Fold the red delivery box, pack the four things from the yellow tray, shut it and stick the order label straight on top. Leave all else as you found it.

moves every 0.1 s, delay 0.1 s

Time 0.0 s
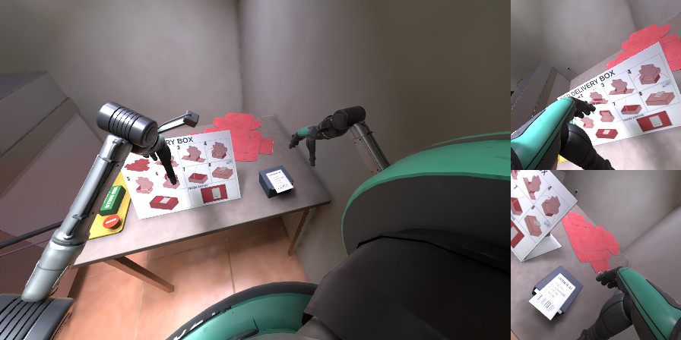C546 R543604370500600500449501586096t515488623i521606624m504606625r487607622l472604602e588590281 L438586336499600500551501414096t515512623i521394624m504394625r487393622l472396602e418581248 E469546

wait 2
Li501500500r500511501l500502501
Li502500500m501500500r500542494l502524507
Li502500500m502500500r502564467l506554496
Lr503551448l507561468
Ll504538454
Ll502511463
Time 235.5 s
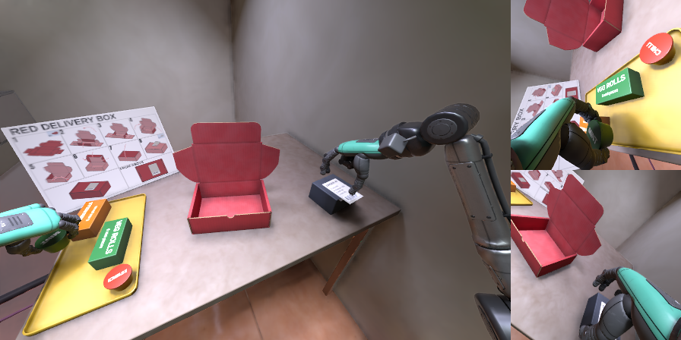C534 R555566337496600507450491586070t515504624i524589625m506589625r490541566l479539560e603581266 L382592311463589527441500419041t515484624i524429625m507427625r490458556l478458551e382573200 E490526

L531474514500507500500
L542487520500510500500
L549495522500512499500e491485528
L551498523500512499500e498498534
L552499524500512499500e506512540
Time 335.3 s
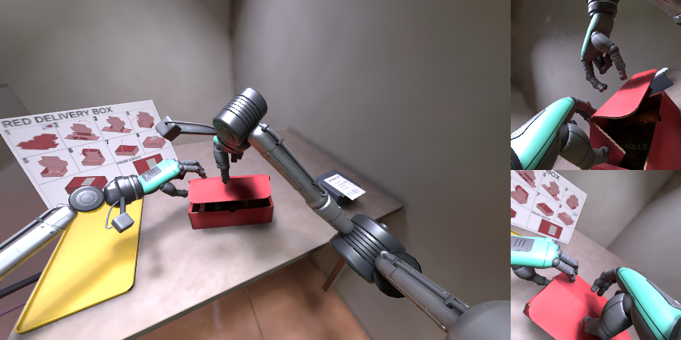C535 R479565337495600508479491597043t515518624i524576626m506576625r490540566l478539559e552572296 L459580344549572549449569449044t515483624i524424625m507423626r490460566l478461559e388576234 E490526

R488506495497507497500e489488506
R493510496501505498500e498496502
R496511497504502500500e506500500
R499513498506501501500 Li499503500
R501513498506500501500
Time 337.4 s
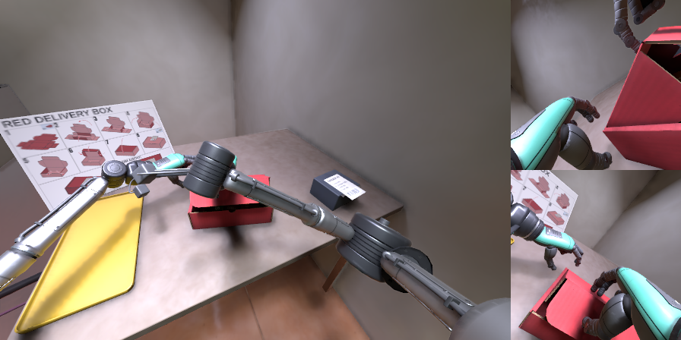C535 R475575336495594534488466593045t515516624i524576626m506576625r490540566l478539559e558575294 L450596370541582540443557441062t516491624i524415626m507414626r490460566l478461559e402577256 E490526

L507516497
R500501501501500500500t499502500 L505512495
L503506494
L502503493
L501500495
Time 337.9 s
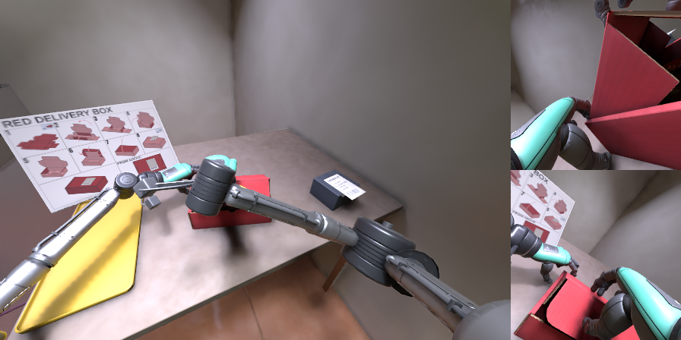C535 R475575336495592538488462592045t515516624i524576626m506576625r490540566l478539559e559576294 L452602368540582541443557441062t516491624i524415626m507414626r490460566l478461559e403580254 E490526

Rt500503500
hold
hold
R500503503502500500500
R500505505504500500500 Li499500500
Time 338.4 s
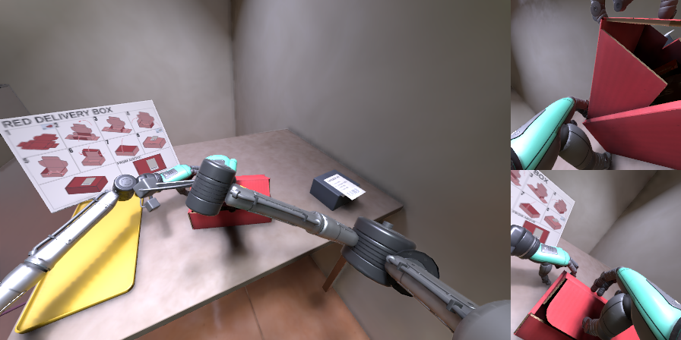C535 R475575336495592538488462592045t515516625i524576626m506576625r490540566l478539559e559576294 L453602367540582541443557441062t516491624i524415626m507414626r490460566l478461559e402580253 E490526

R500506507504500500500t500503500
R500507507503500501500
R500507507t499504500
R500508506501500500500 Li501500500
R500508504503500500500
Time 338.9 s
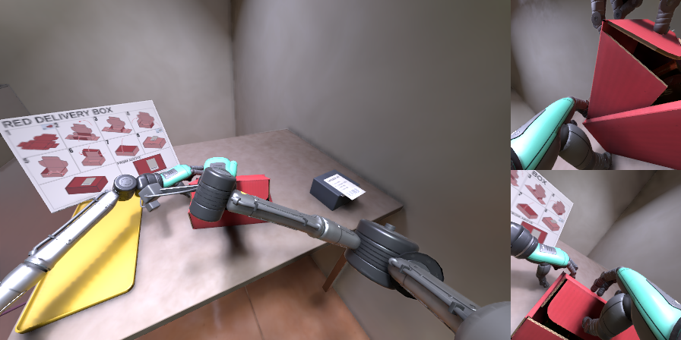C535 R475578339494591542488458590044t515517625i524576626m506576625r490540566l478539559e561577293 L453602367540582541443557441062t515492624i523415626m507414626r490460566l478461559e402580253 E490526

R500509501505500500500
R500510498507500501500
R501510497508500501500e509503497
R501510497509500501500
R501509496509500501500t501503500
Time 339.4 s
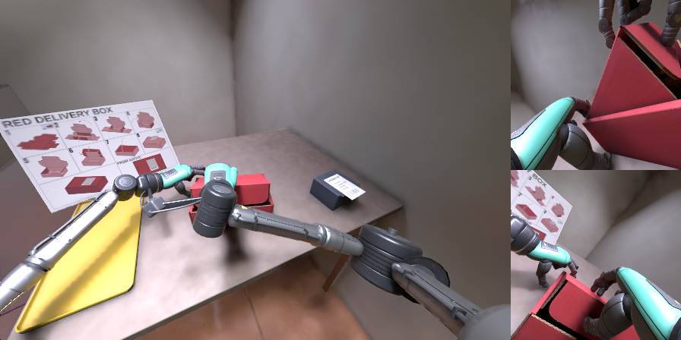C535 R475582339493586551488449585044t514517625i524576626m506576625r490540566l478539559e564579292 L453602367540582541443557441062t515492624i523414625m507414626r490460566l478461559e402580253 E490526

R501510496509500501500
R501509496508500501500t501503499 Li501501499
R500506498505500501500
R500503500 Li502501500
R500502501501500500500
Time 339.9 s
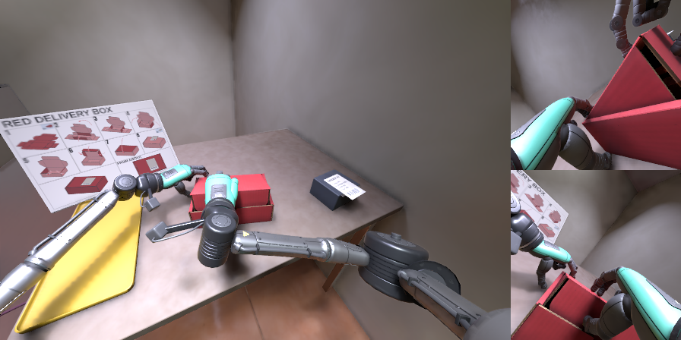C535 R475585337492579560489439579042t515519624i524576626m506576625r490540566l478539559e566581290 L453602367540582541443557441062t515492624i523415625m507414626r490460566l478461559e402580253 E490526

Rt501501500
hold
Rt501500501
R500502500501499500500 Li501502500
R500503500
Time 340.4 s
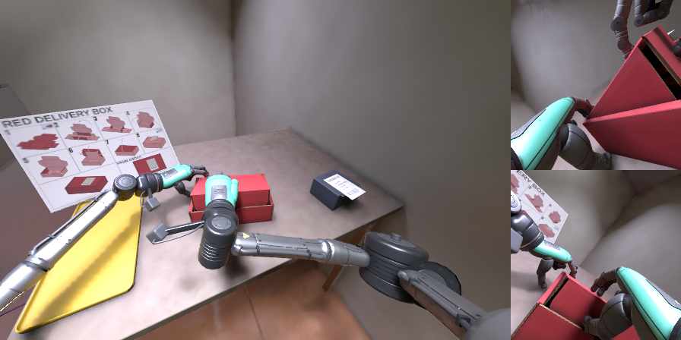C535 R476585337492579561489439578043t515518624i524576626m506576625r490540566l478539559e566581290 L453602367540582541443557441062t515492624i524414625m507414626r490460566l478461559e402580253 E490526

R500503500495499499500
R500502499487500498500t501501500 Li500502500
R500501499483500498500t501501500
R500501499482500498500
R500502499482500497500m500499501e490495505 Li500501501
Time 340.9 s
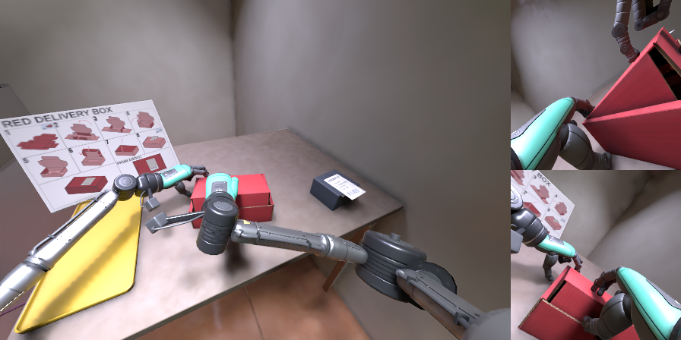C535 R476586336494590544487456589044t516518625i524577626m506577625r490540566l478539559e564581290 L453602367540582541443557441062t515492624i524415625m507414626r490460566l478461559e402580253 E490526

R500503499482500497500t499500500
R500503499482500497500t499499500
R500504500482500498500
R500505500482500498500
R500506500483500498500
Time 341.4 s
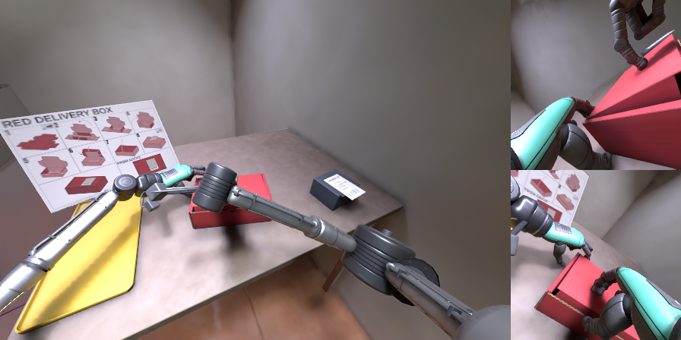C535 R476589335498599513486487598045t515517625i524576626m507578626r490540566l478539559e558579292 L453602367540582541443557441062t515492624i524414626m507414626r490460566l478461559e402580253 E490526

R500504500489500498500m499497499 Li501502500
Li501502499
Rm499497499
Rm500498500
Rm501500500 Li500501500
R500502500m501501501
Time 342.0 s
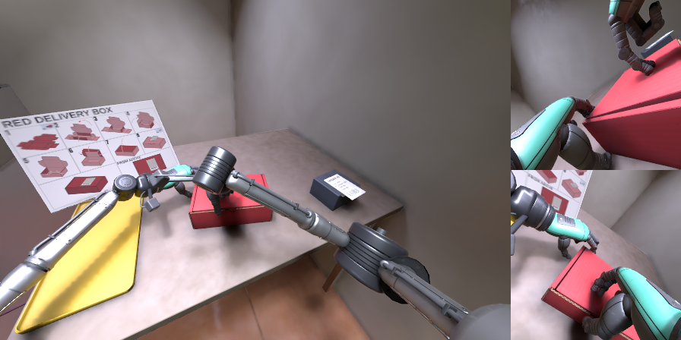C535 R476590334500600504486496599043t515517625i524576626m506575625r490540566l478539559e556578292 L453602367540582541443557441062t515492624i524415625m507414626r490460566l478461559e402580253 E490526

R500503500
R500504500
R500504500m500502500
Ri500500499
R500503500 Li500500501
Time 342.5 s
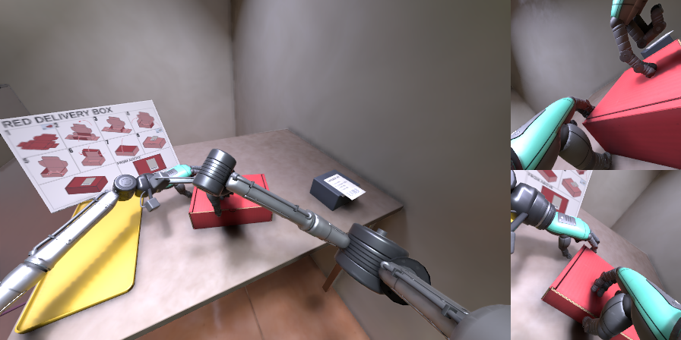C535 R476591334500600504486496599044t515517625i524576626m506575625r490540566l478539559e556579292 L453602367540582541443557441062t515492624i524415625m507414626r490460566l478461559e402580253 E490526

R500503500
R500504500
Ri500500501m500502501
hold
hold
R500498500 L497499505
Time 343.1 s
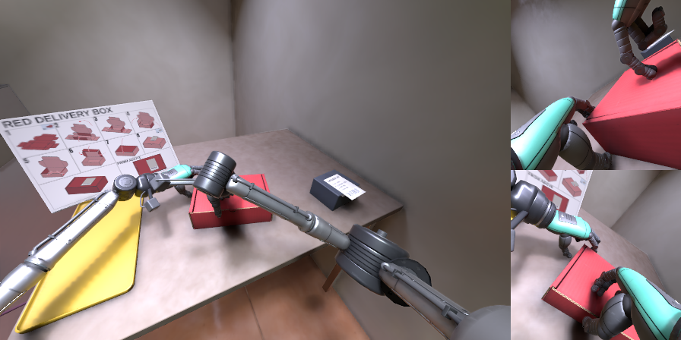C535 R476591334500600504486496599044t515517625i524576625m506576625r490540566l478539559e556579292 L453602367540582541443557441062t515492624i524414626m507414626r490460566l478461559e402580253 E490526

R500492500 L495496510
R500485501 L493485510i500501499
R500479500m500499500 L493475506i500500499
R500475499 L492468502
R500474499 L493468500i500499500e489485502
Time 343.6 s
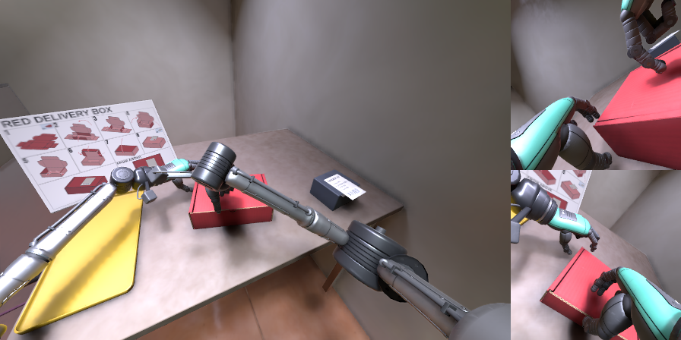C535 R476585334500600504486496599045t515517625i524576626m506577626r490540566l478539559e554576294 L450595371540582541443557441062t515492624i524416625m507414626r490460566l478461559e402576256 E490526

R500483500 L496478499
L499492500500499500500
L501500500
hold
hold
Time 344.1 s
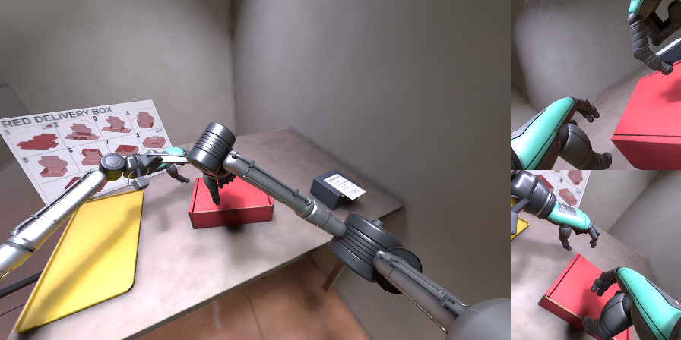C535 R476579334500600504486496599044t515517625i524576626m506577626r490540566l478539559e553574295 L448588370540582541443557441062t515492624i524415625m507414626r490460566l478461559e400573256 E490526

Rt500497501i499504501m500495498
Rt500488501i497514501m499482487
Rt500478500i495522500m499470468
Rt500476498i494523498m500473460
Rt500482497i494516497m501486467
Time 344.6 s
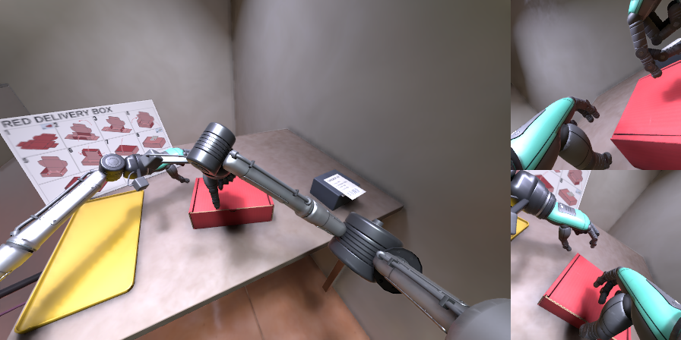C535 R476579334500600504486496599060t515497625i519598626m505547595r490540566l478539559e553574295 L448588370540582541443557441062t515492624i524415625m507414626r490460566l478461559e400573256 E490526

Rm501499482
Rm500500491
Rm500500495
hold
R504498501501500501500t500508502i500497501 L500497499499500501500t500496500i500504500m500504499
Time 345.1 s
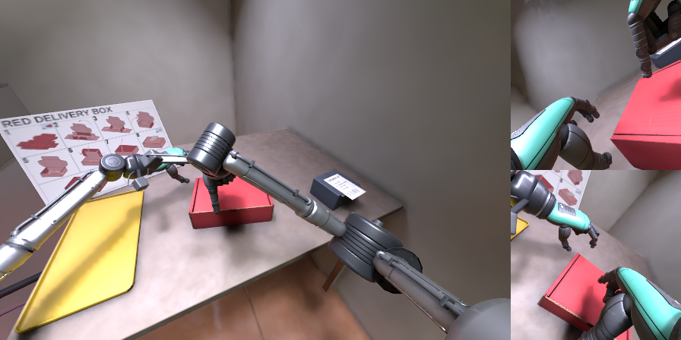C535 R476580334500600504486496599071t515488623i515604624m506544575r490540566l478539559e553574295 L448588370540582541443557441062t515492624i524415625m507414626r490460566l478461559e400573256 E490526

R518494509507500501500t500514501i500491501 L500489495496498504500t500491500i500510500m500509499
R533490516513499502500t500516501i500488501 L500481490493495506500t500488500i500512500m500512500
R542488519516499502500t500512500i500490500 L501476488491494508500t500489500i500512500m500512500
R543488519516500503500t500511500e549500490 L501477487490494508500t500490500i500510500m500511500
R542489520516500503500t500513500i500494499e549498487 L500477488491494508500t499493500i500505500m500505500
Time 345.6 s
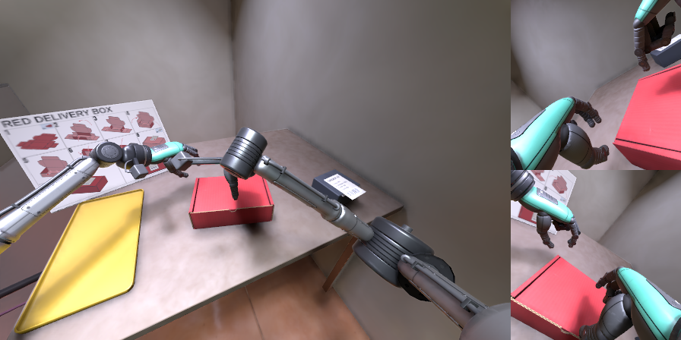C535 R489575341497598521485478597047t515505624i515590626m506544574r490540566l478539559e565576293 L448581367530589535443546432036t516479624i524429625m507428625r490460566l478461559e395567256 E490526

R538490518515499502500t500513500i500490500 L499480489492494507500t499497500i500503500m500503500
R523494511509499501500t500511500i500489500 L500487493495496504500t500501500
Rt500509500i500489500 Lt501493498i499505499m500505499r500500499l501500499
Rt500508500i500488500 L499499500499500500500t500498500i500501500m500501500r499500500l501500500
Rt500508500i500487500 Lt500493499i500502500m500503499r500500499
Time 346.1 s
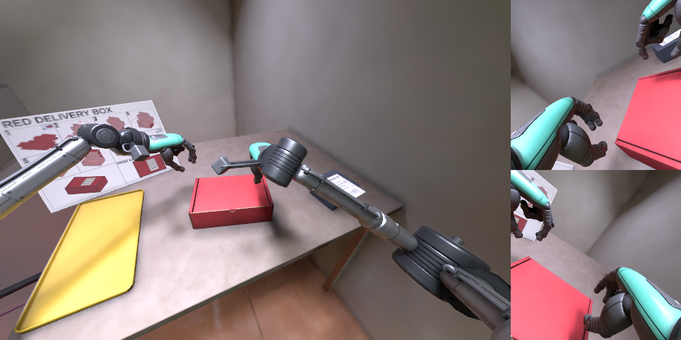C535 R501572348494593537485462591023t515522624i515576626m506544574r490540566l478539559e582575288 L447575363520594528445534424022t515472624i523435625m507434625r490460566l479461559e392560257 E490526

Rt501503499i501494499 Lt500502501i500498501m500498501r500500501l500500501
Rt502518495i502481495m500500498r500500498l501500499
Rt500502500i500497500m500500501r500500501l501500501
Rt501511497i501488497m500500499r500500499l500500499
Rt499493502i499506502m500500501r500500501l500500501
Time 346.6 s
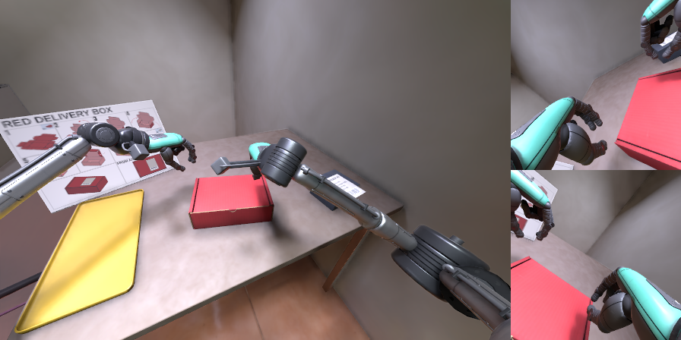C535 R501572348494593537485463592002t516535623i516560624m506544574r490540565l479539559e582575288 L447575363520594527445534424024t515473624i523434626m507433626r490460566l479461560e392560257 E490526

L501500500
hold
hold
L500499499
B495499497
B482496489
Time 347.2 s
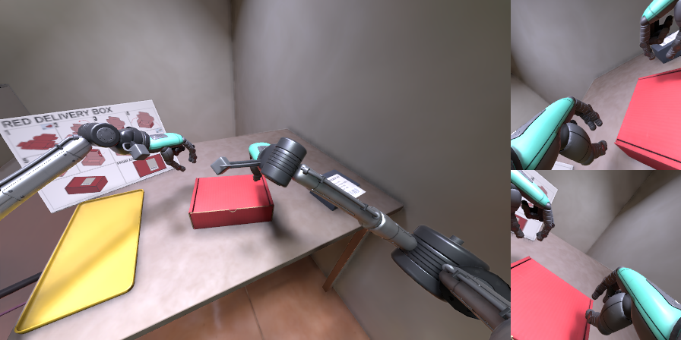C535 R501572348494593537485463592010t515529624i516564625m506544574r490540566l479539560e583575287 L448575363520594527444534424025t515473625i523434626m507433626r490460566l479461560e392560257 E490526

B467493480
B459491474
B461492476
B473494483
hold
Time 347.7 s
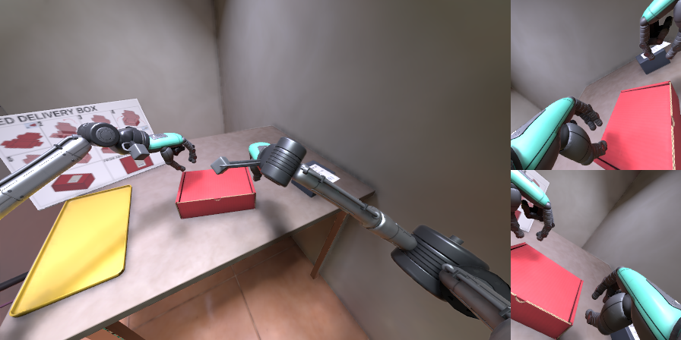C535 R501572349494592538486462591010t515529624i516564625m506544574r490540566l479539560e582575289 L447574363520594528444534424025t515473625i523433626m507433626r490460566l479461560e391560258 E490526

hold
hold
hold
hold
R502497496
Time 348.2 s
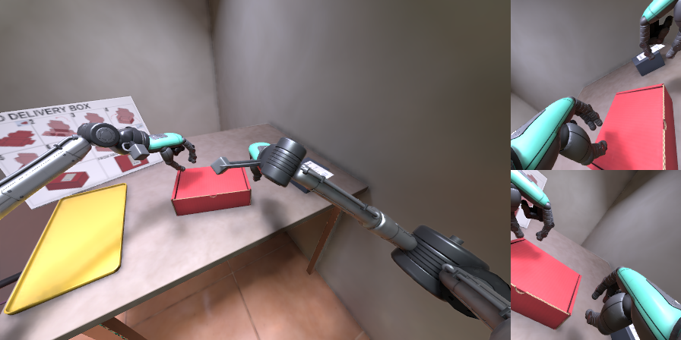C535 R501572348494593537485463592010t515529624i516564625m506544574r490540566l479539560e582575287 L448575362521594527445534424025t515473625i523433626m507433626r490460566l479461560e392560256 E490526

hold
hold
hold
hold
hold
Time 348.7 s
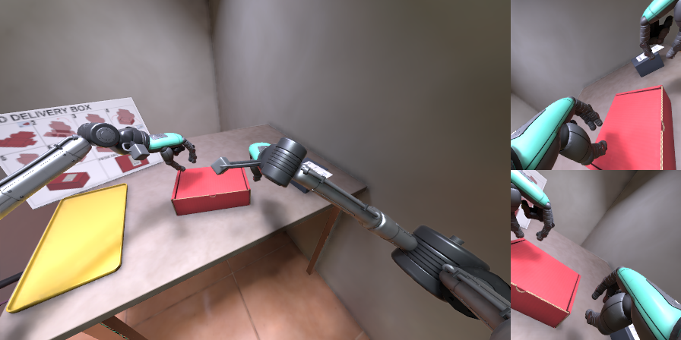C535 R501572348494593537485463592010t515529624i516564625m506544574r490540566l479539560e582575288 L448575362520594527445534424025t515473625i523433626m507433626r490460566l479461560e392560257 E490526

Re492511496
Re482525490
Re473533485
Re469533483
Re467531481
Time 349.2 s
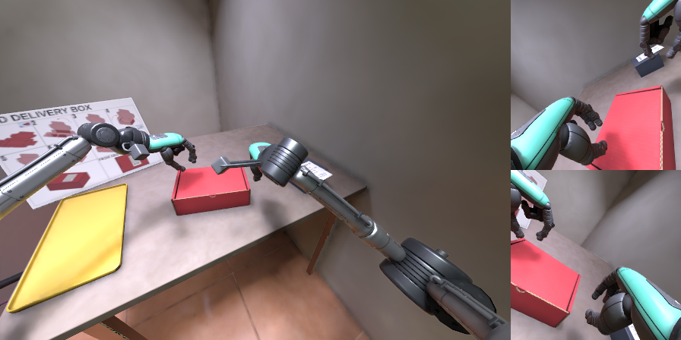C535 R501572348494593537485463592010t515529624i516564625m506544574r490540566l479539560e576583285 L448575362520594527444534424025t515473625i523433626m507433626r490460566l479461560e392560257 E490526

Re464528480
Re462525479
Re466519481
hold
hold
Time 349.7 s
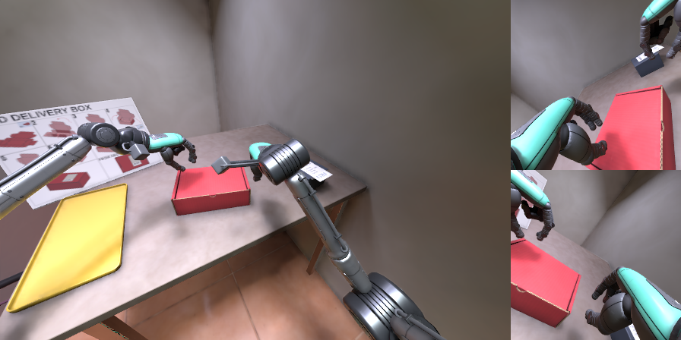C535 R501572348494593536485463592010t515529624i516564625m506544574r490540566l479539560e557597274 L448575362520594527444534424025t515473625i523433626m507433626r490460566l479461560e392560257 E490526

hold
R523501500503495501500 L492507519494500505500
R545503499506491502500 L484513537489501509500
R558504499508488503500 L487513539488502509500
R559503499508488504500 L492510528491501507500
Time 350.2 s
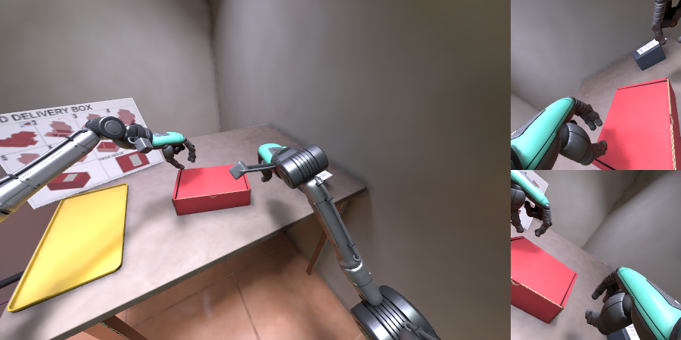C535 R513573348489591541479458588010t515529624i516564625m506544574r490540566l479539560e571600266 L443579372513598518442522422025t515473625i523433626m507433626r490460566l479461560e402555268 E490526

R557502498508488504500e546503458 L494505514495500504500
R556501498508488503500e540499458
R556502498508488503500 L498499500500500501500
R556503499508489503500
R555504501508490504500e524493468
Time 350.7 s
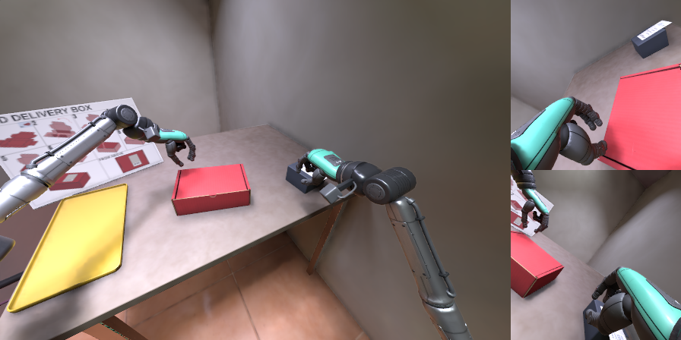C535 R541574348474583549464445575010t515529624i516564625m506544574r490540566l479539560e592599245 L441581377509599511440514421025t515473625i523433626m507433626r490460566l479461560e407552273 E490526

R552505503509490504500e515495475
R545508505510492505500e504500482
R539512508512494507500
R531517511513496509500
R525520514514498509500
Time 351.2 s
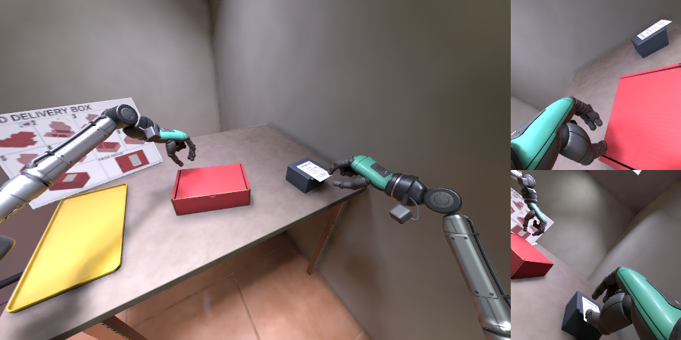C535 R563577350461572557459431560010t515529624i516564625m506544574r490540566l479539560e594599236 L441580377508599511440514421025t515473625i523433626m507433626r490460566l479461560e407552273 E490526

R521521517515500510500
R519522518515500510500
R514522518514500509500
R509521518512500507500
R500518518507500504500
